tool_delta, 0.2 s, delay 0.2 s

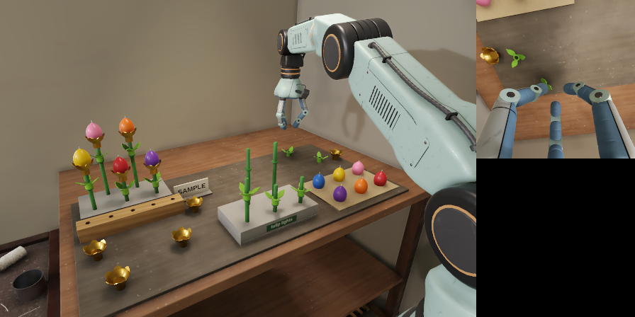R 158 304 945, 0 100 -1, -99 0 16, 30, tips 0 -23 147, 20 12 147, -20 11 147. Base. Camera 452, -1 41 91, 100 2 0

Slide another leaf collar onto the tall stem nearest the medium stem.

R446491565497490491500t500500500i500500499m500500499
